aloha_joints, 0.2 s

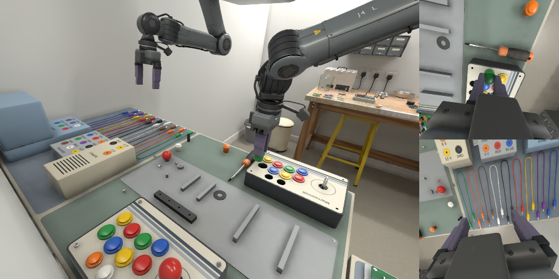R joints -31 -7 8 136 8 -95 -19, 275 -289 223, 17 0 -99, 0 -100 0, 94. L joints 46 49 -97 113 -60 -41 55, 254 209 104, 0 0 -100, -100 0 0, 23. Torso joints 653. Base. Camera 750 375 400, -71 -51 -48, -60 80 4
[0.803, 0.848, -1.699, 1.979, -1.042, -0.722, 0.959, 0.25, -0.544, -0.114, 0.148, 2.381, 0.145, -1.661, -0.333, 1.00, 0.653, 0.000, 0.000, 0.000]

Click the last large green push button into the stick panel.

[0.794, 0.895, -1.703, 1.978, -0.998, -0.710, 0.897, 0.00, -0.544, -0.112, 0.147, 2.381, 0.144, -1.661, -0.330, 1.00, 0.653, 0.000, 0.000, 0.000]
